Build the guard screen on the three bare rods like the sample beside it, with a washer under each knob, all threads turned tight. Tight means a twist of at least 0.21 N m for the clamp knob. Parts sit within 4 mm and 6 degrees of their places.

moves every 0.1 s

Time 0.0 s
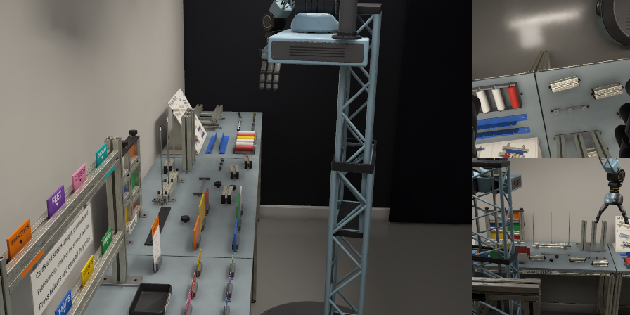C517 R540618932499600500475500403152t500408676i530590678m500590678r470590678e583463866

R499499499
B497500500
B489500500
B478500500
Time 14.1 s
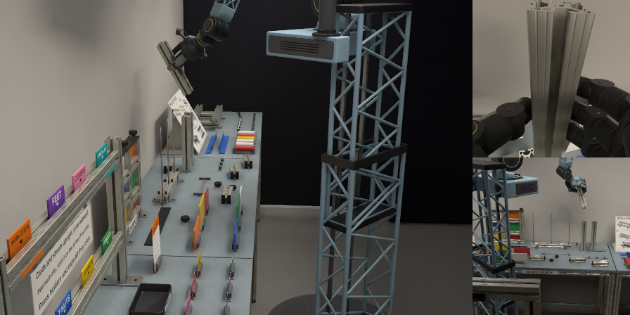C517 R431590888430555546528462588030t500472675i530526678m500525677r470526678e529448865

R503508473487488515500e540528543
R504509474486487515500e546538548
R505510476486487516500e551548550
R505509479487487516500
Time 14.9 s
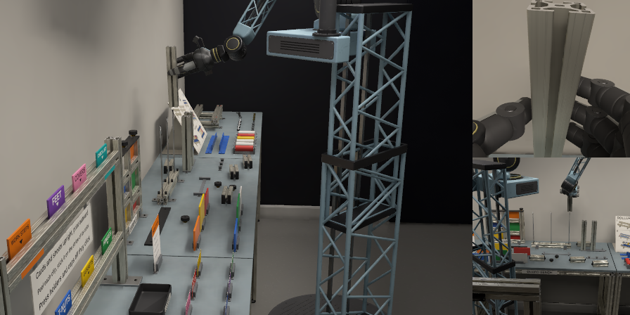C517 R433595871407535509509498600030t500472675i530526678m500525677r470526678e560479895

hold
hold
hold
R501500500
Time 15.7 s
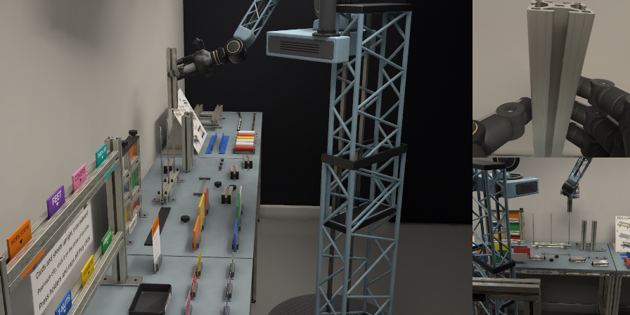C517 R433597872406533508509500600030t500472675i530526678m500525677r470526678e562482897

R500500501
hold
hold
R500502500
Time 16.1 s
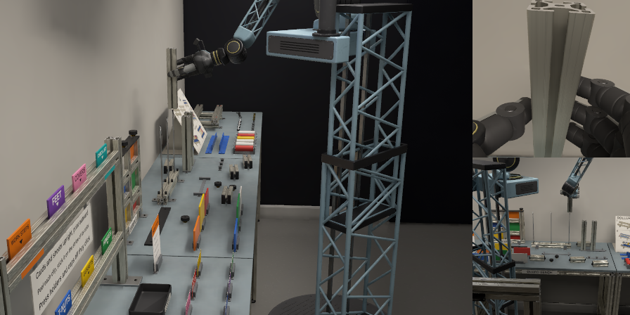C517 R433597872406533508509500600030t500472675i530526678m500525677r470526678e562483897

R500505500
R500506499
R500506500
Rt500528489r500482494
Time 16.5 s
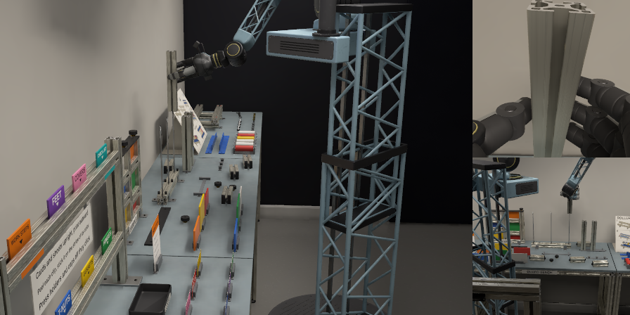C517 R432600872406533508509500600030t500472675i530526678m500525677r470526678e561486897

hold
hold
hold
R500508499
R500519500
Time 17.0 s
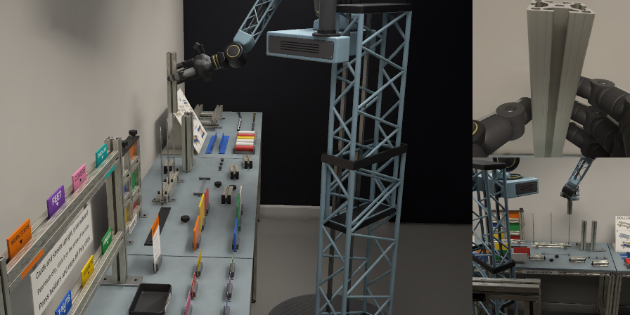C517 R432603872406533508509499600030t500472675i530526678m500525677r470526678e561487898

R501532500
R501541500
R501546499
R500546499
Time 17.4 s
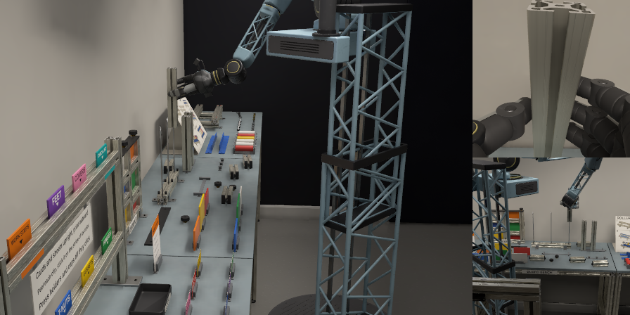C517 R432620872406533508508500600030t500472675i530526678m500525677r470526678e559503901

R501547500e491541502
R501547500
R501546499
R501546499
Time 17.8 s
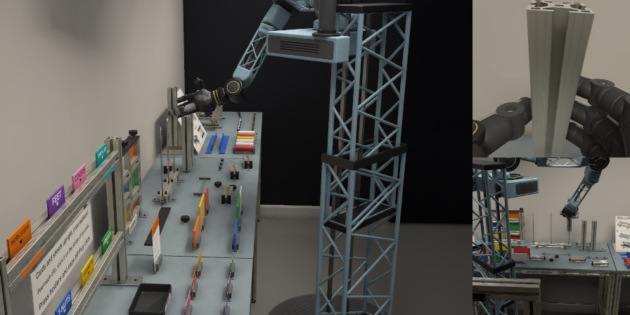C517 R432640872406532508508500600030t500472675i530526678m500525677r470526678e555521901

R501546500
R501545500
R501540500
R501534500
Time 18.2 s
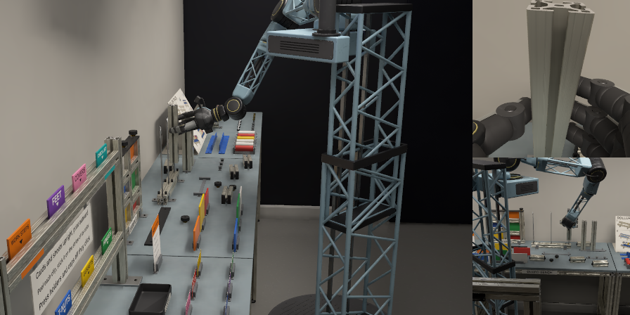C517 R432659872406532508508500600030t500472675i530526678m500525677r470526678e553539899

R501524500
R501516500
R501512500
R501510500
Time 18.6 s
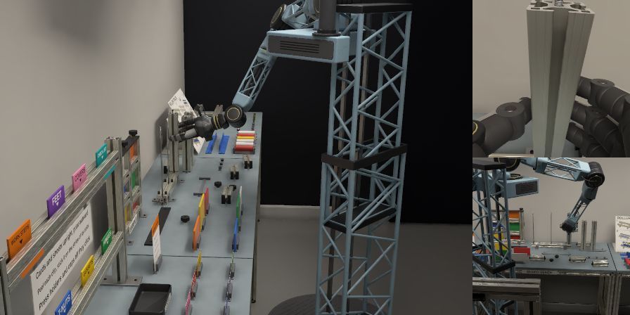C517 R432666872406532508508499600030t500472675i530526678m500525677r470526678e552546897

R501506500
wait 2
R501500500t500515495i500491497m500493498r500491497
Rt500501500i500499500m500499500r500499500
Rt500499500i500501500m500501500r500501500
hold
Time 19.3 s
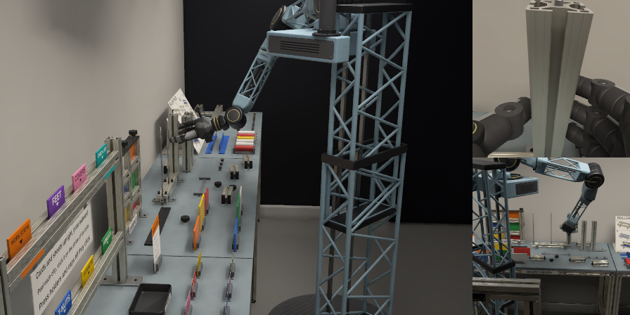C517 R433667872406533508509500600033t500470675i530527678m500526678r470528678e552548897

R500500500t500500499i500501500m500501500r500501500
Ri500501500m500501500r500501500
Rt500496500i500505500m500506500r500505500
Rt500492500i500507500m500508500r500507500
Rt500491501m500507500
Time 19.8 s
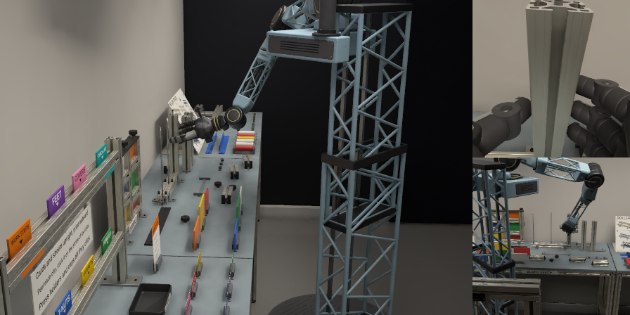C517 R433667872406533508509500600042t500466675i530532678m500531678r470532678e552548897

Rt500496501i500504500
hold
hold
R505499500
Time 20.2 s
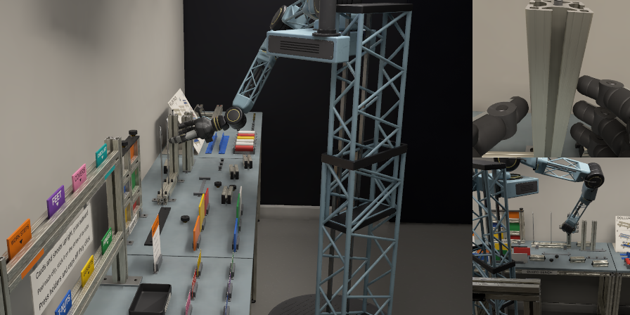C517 R433667872406533508509500600050t500462676i530535678m500535678r470535678e552548897

R513498499
R526497499
R541497500
R548497511t500502500i500499500r500499500
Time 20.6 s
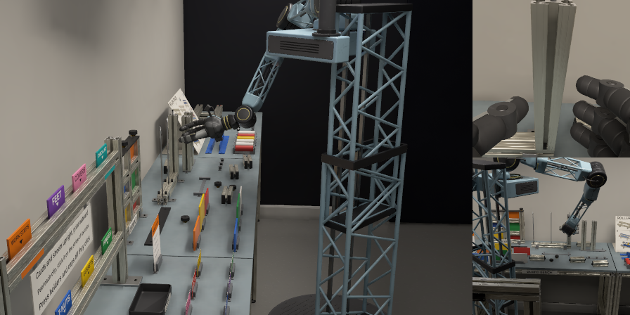C517 R446666872406533509509499600050t500462676i530535678m500535678r470535678e559545899

R546499527500499500500t500505499i500497500m500498500r500497500
R538502541t500502500i500499500m500499500r500499500
R529506549
R518508554500499499500t500499500
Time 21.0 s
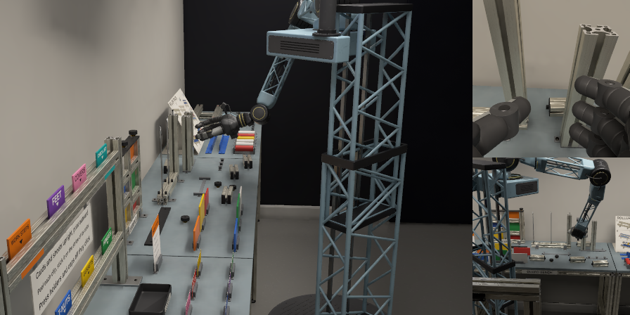C517 R461668890406533507508500600046t500465676i530534678m500534678r470534678e572541902

R509510558500499499500
R501510557500499499500
R498511554
R498508546500500499500
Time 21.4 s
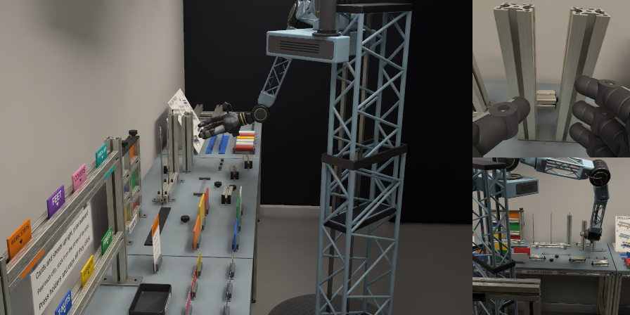C517 R461672914406534505506500600047t500464676i530534678m500534678r470534678e570541902

R498506532
R498503518
R499502507
R500500502
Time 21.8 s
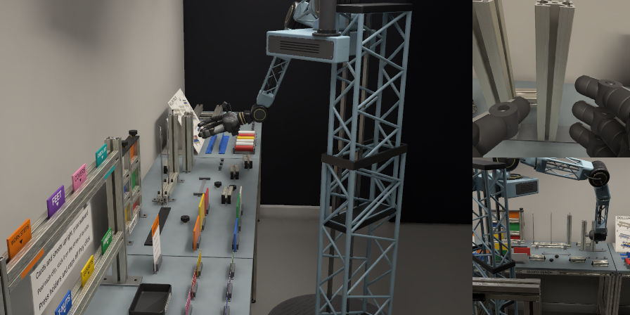C517 R460673920406534505505500600047t500464676i530534678m500534678r470534678e567543901

hold
R500499500500500500500
R500500499
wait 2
R491501500
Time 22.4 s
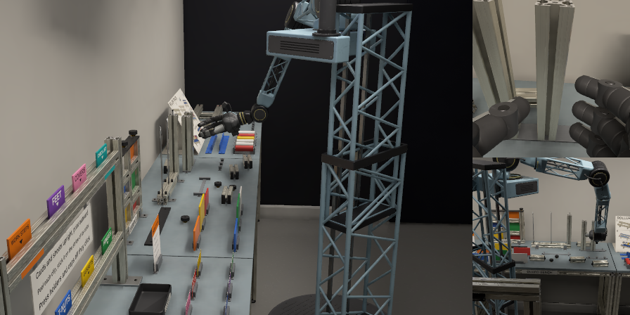C517 R461673920406534505505500600047t500464676i530534678m500534678r470534678e567543901

R482502500
R474503500
R471504501
R473503502
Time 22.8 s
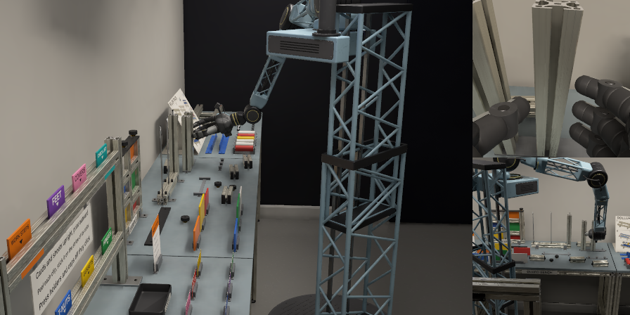C517 R451675921406534505505500600047t500464676i530534678m500534678r470534678e560546899

R479502501500501500500t500501500i500498500m500499500r500498500
R488501500t500505500i500495500m500495500r500495500
Rt500508500i500491500m500492500r500492500
R501499501t500504500i500495500m500495500r500495500
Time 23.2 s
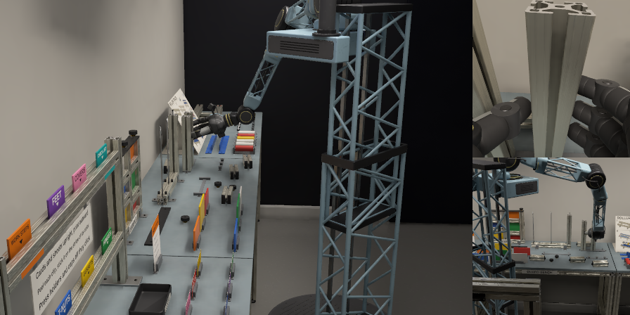C517 R445675921406534505506500600039t500468676i530530678m500530678r470529678e557548898

Rt500504500i500495500m500495500r500495500
Rt500501500i500499500m500501500r500499500
Rt500512496i500494498m500495498r500495498
Rt500523491i500488496m500489496r500489496
R500498500t500531487i500483494m500484495r500484495
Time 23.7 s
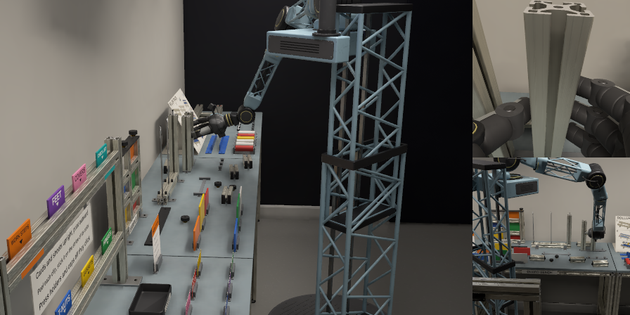C517 R445675921406534506506500600031t500471675i530526678m500526677r470526678e557548898

R500489500t500529488e505491503
R500476500r500484495e508479506
R503459499i500483495e510461509
R506445497e513447510
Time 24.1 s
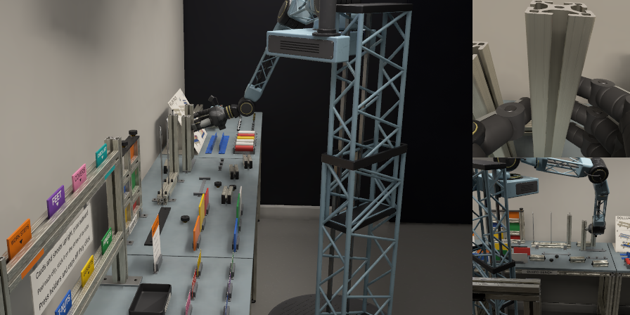C517 R446663921406534506506500600030t500472675i530526678m500526677r470526678e560539900

R511438494e519440509
R516436492
R518437492
R517437491
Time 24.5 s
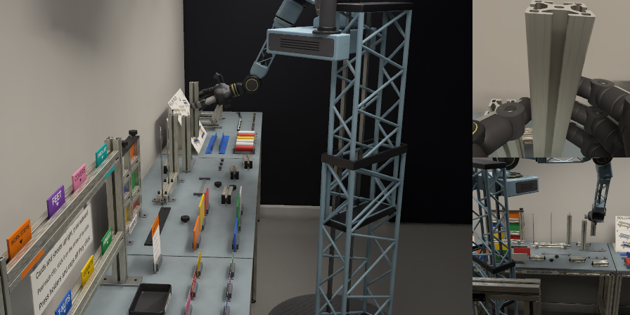C517 R453637918406535507507500600030t500472675i530526678m500526677r470526678e568513903

R516436491e521440495
R515436490e523442492
R514437486
R510437480
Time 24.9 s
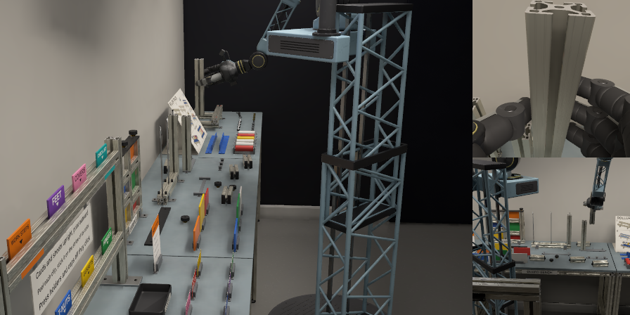C517 R459610912406535507507500600030t500472675i530526678m500526677r470526678e577487900

R502444469
R493452459500500500500
R484465450
R477478444
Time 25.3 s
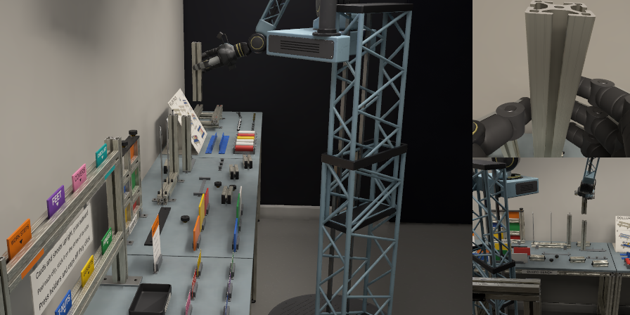C517 R456592894407535507507500600030t500472675i530526678m500526677r470526678e576467893

R471490442
R469499443
R468504443500500500500
R469504442e449507490
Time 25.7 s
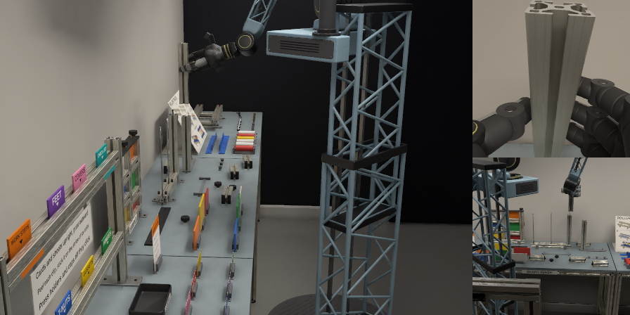C517 R443592870407535507508499600030t500472675i530526678m500526677r470526678e559466890

R470504441e447507487
R472504441501500500500
R476503442501501500500
R481502444
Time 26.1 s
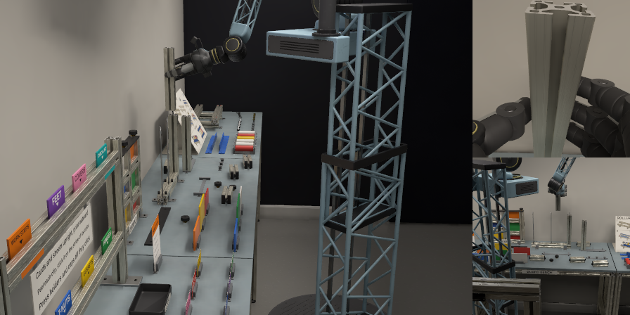C517 R432594845407535509509498600030t500472675i530526678m500526677r470526678e537469884

R488500455
R494499469500500500500
R499498485
R501499496
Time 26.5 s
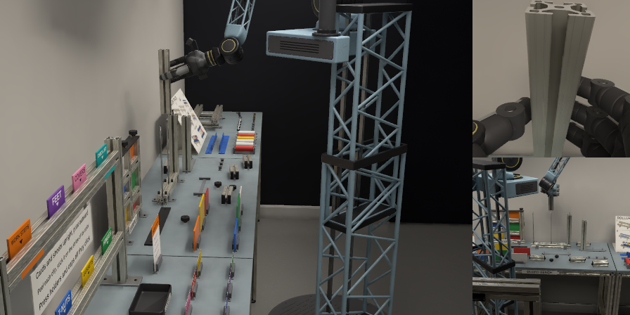C517 R429594834407536509509498600030t500472675i530526678m500526677r470526678e527471879

hold
hold
R501504502499499500500
R503508503498498501500
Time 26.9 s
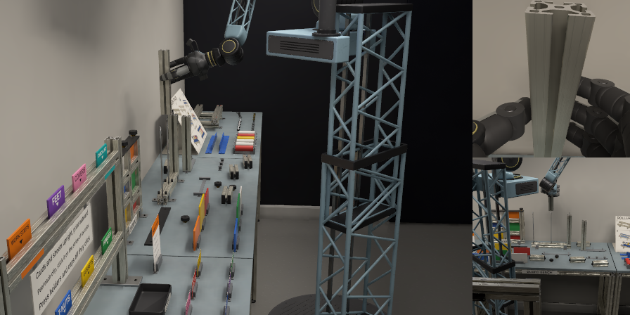C517 R429595834407536508508499600030t500472675i530526678m500526677r470526678e527472880

hold
hold
hold
hold
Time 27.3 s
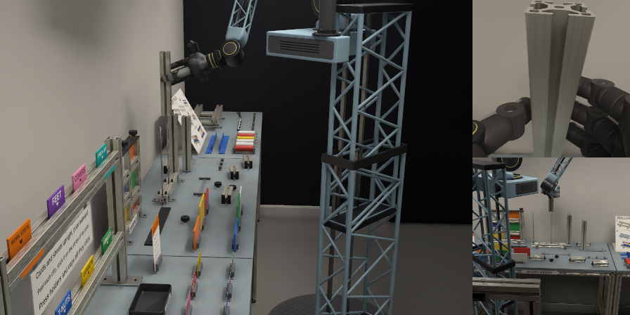C517 R430596834407535507507500600030t500472675i530526678m500526677r470526678e529474882

hold
hold
R500499501
R500499501
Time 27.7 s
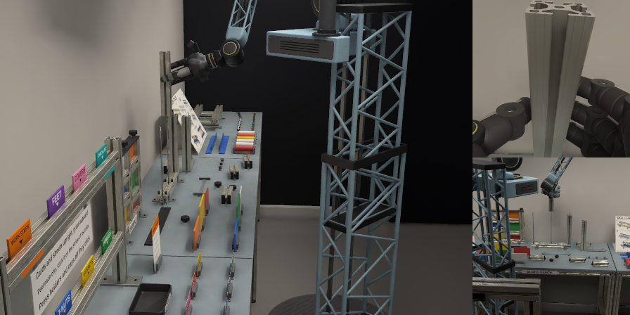C517 R430596835407535507507500600030t500472675i530526678m500526677r470526678e529474882

hold
hold
hold
hold
R501501499
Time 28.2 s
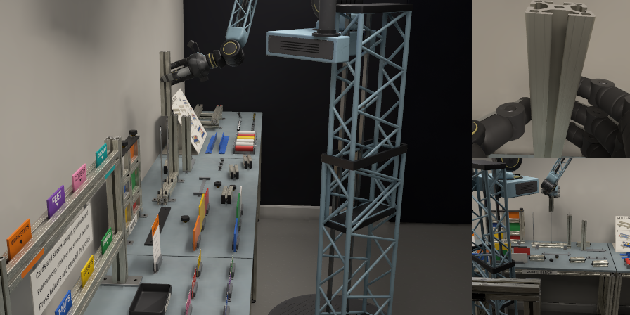C517 R430596835407535507507500600030t500472675i530526678m500526677r470526678e529474882

R502503499
R501504499
R501505499
R501505500
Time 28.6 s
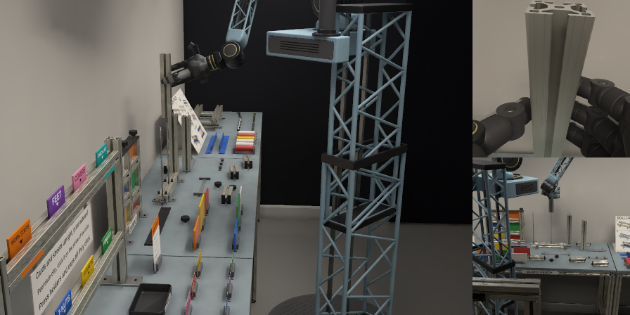C517 R430599835407535507507500600030t500472675i530526678m500526677r470526678e528476882

R501505500
hold
hold
R500499500
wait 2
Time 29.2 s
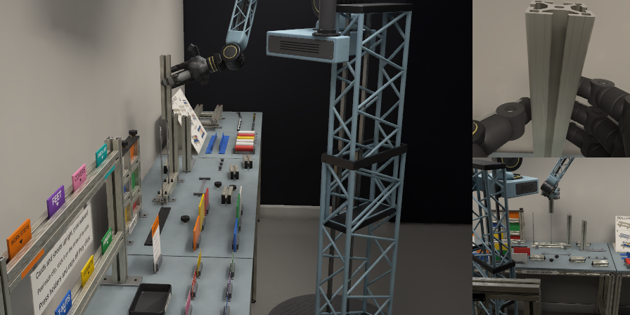C517 R430600835407535507507500600030t500472675i530526678m500526677r470526678e528478883

hold
R501499499
hold
hold
hold
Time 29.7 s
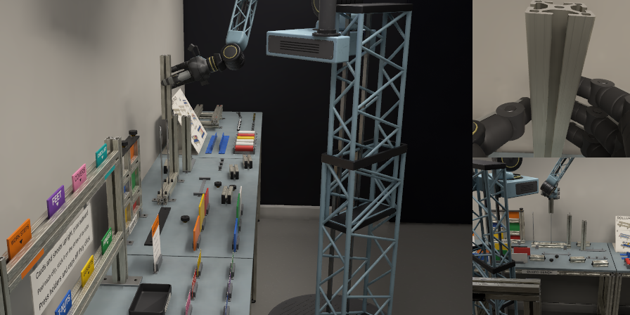C517 R430600834407535507507500600030t500472675i530526678m500526677r470526678e528478883

R500509500
R500519500
R501532500t500528489i500482494m500486496r500483495
R501541500e487540505
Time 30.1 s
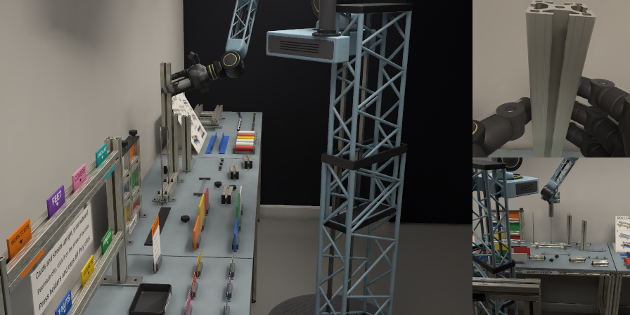C517 R430610835407535507507500600030t500472675i530526678m500526677r470526678e526486884

R501546499
R500546499
R501547500
R502546500
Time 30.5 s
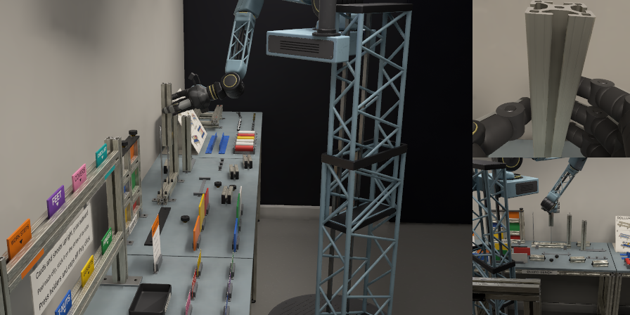C517 R430630835406535507507500600030t500472675i530526678m500526677r470526678e521506886

R501546500
R501546500
R501546500
R501545500e494540494
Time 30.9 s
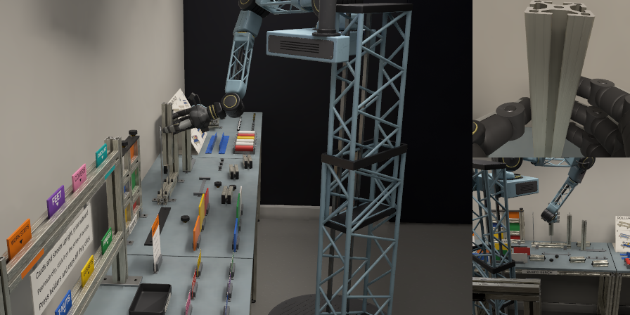C517 R430650835406535507507500600030t500472675i530526678m500525677r470526678e519525886

R502541500
R502534500
R502524500
R502516499
